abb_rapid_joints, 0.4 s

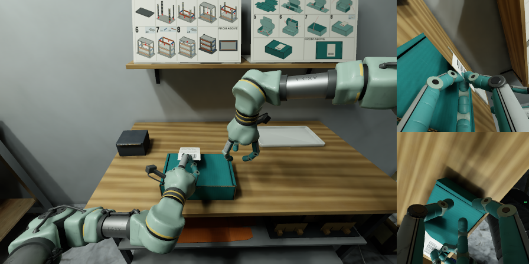R joints 119 26 -116 97 -100 85 39, 544 -129 150, 17 0 -98, -98 -1 -17, 36, tips 0 -26 147, 23 13 146, -22 13 146. L joints 55 25 -80 133 14 -112 -70, 535 33 130, 98 -18 -11, 10 -2 99, 0, tips 0 9 145, 5 -1 145, -5 -1 146. Torso joints 283. Base. Head 0 33. Camera 115 0 519, 84 0 -55, 0 -100 0
T_ROB_R: MoveAbsJ [118.7,26.5,-115.8,96.9,-99.6,84.9,39.2], vmax, fine, tool0;
T_ROB_R: g_MoveTo 36.3;
T_ROB_R: Set_thumb [0.0,-26.3,146.7];
T_ROB_R: Set_index [22.9,13.2,146.1];
T_ROB_R: Set_middle [-22.3,12.7,146.2];
T_ROB_L: MoveAbsJ [54.6,25.4,-80.2,132.7,13.7,-111.8,-69.7], vmax, fine, tool0;
T_ROB_L: g_MoveTo 0.0;
T_ROB_L: Set_thumb [0.0,9.4,144.9];
T_ROB_L: Set_index [5.1,-1.2,145.0];
T_ROB_L: Set_middle [-4.6,-1.0,145.6];
Set_torso [283.4];
Set_base [0.0,0.0,0.0];
Set_head [0.0,32.9];

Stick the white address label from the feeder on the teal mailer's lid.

T_ROB_R: g_MoveTo 36.4;
T_ROB_R: Set_thumb [0.0,-26.9,146.9];
T_ROB_R: Set_index [23.1,13.4,146.2];
T_ROB_R: Set_middle [-22.3,12.6,146.3];
T_ROB_L: MoveAbsJ [50.8,15.9,-80.3,131.1,12.9,-119.9,-70.6], vmax, fine, tool0;
T_ROB_L: g_MoveTo 30.0;
T_ROB_L: Set_thumb [0.0,-12.8,130.1];
T_ROB_L: Set_index [-23.1,13.7,119.2];
T_ROB_L: Set_middle [25.6,14.4,118.5];
